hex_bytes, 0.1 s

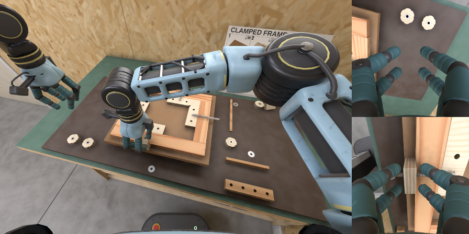R -113 423 231, -1 100 0, 24 0 97, 26, tips 19 -21 130, 19 21 131, -19 21 131, -19 -21 131. L -344 330 319, 0 100 0, -100 0 0, 27, tips 19 21 131, 19 -21 131, -19 -21 131, -19 21 131. Base. Head 0 52. Camera 528, 0 79 61, 100 0 0

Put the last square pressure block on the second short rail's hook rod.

7E0816789800800800B8A8007CD80180083080180082B8008007C7801800800800800800800C2C800800800800800800800800800800800800800800800800800
